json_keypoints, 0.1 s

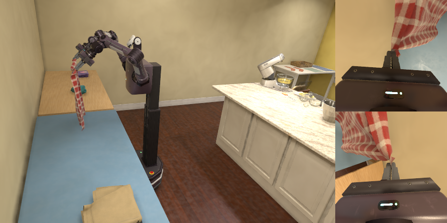R 552 -97 1369, 71 0 -71, 71 0 71, 2. L 550 179 1367, 71 0 -71, -71 0 -71, 2. Base. Camera 615 1943 1846, -38 -82 -42, -92 38 8
{"right": {"points": [466.9, -97.6, 1453.9, 543.9, -97.2, 1361.2, 559.7, -97.3, 1377.1]}, "left": {"points": [465.5, 178.4, 1452.5, 542.4, 178.5, 1359.7, 558.0, 178.6, 1375.2]}, "base": [0.0, 0.0, 0.000]}

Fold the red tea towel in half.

{"right": {"points": [466.8, -97.8, 1454.1, 544.7, -97.2, 1362.2, 558.8, -97.3, 1376.4]}, "left": {"points": [465.5, 178.6, 1452.5, 542.6, 178.7, 1360.0, 557.7, 178.7, 1375.1]}}
